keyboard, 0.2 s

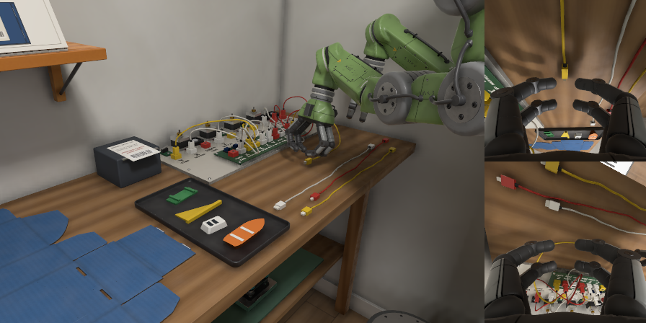R 343 328 1049, -17 99 -1, -36 -7 -93, 27, tips 18 -22 131, 18 21 131, -18 21 131, -18 -21 131. L 174 384 905, -23 95 -21, 68 0 -74, 24, tips 19 20 130, 18 -20 130, -18 -20 130, -18 20 130. Base. Camera 416, 1 41 91, 100 -1 0

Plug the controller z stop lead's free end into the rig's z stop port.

-
